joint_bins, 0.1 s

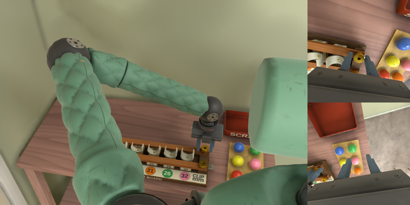R joints 46 54 -55 124 -112 100 75, 617 -252 143, 0 1 -100, -26 -97 -1, 44. L joints 96 23 -122 113 83 -60 -105, 626 -14 67, 0 0 -100, -26 -97 0, 37. Torso joints 811. Base. Camera -149 223 1022, 74 -4 -67, -6 -100 -1

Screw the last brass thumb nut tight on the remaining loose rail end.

128 128 128 128 128 129 128 103 127 129 129 128 128 127 170 86 126 128 128 128
